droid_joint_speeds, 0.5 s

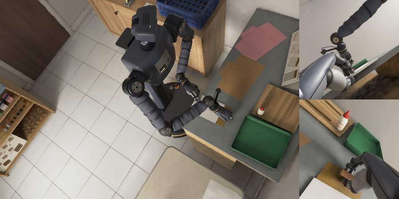R joints 41 18 -75 91 7 -72 72, 532 -12 818, 5 0 -100, 100 4 5, 15, tips 15 30 124, 24 60 125, 6 60 125, -10 41 56, -22 41 51. L joints -6 28 -76 91 -115 -63 127, 302 6 806, 80 -34 -49, -46 19 -87, 6, tips 15 -37 123, 24 -56 125, 6 -58 125, -9 -40 58, -21 -40 52. Torso joints 771. Base. Camera 717 -478 2454, -40 18 -90, 81 53 -25

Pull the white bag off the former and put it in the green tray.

[0.01, -0.04, 0.01, -0.03, 0.00, -0.02, 0.00, 1.00, 0.000, 0.000, 0.000, 0.000, 0.000, 0.000, 0.000, 0.000, 0.000, 0.000, 0.003, -0.001, 0.000, 0.000, 0.000, -0.03, 0.03, -0.01, 0.02, -0.02, -0.03, 0.01, 1.00, 0.000, 0.000, 0.000, 0.000, 0.000, 0.000, 0.000, 0.000, 0.000, -0.001, -0.005, -0.003, 0.000, 0.000, 0.000, 0.000, 0.000, 0.000, 0.000]
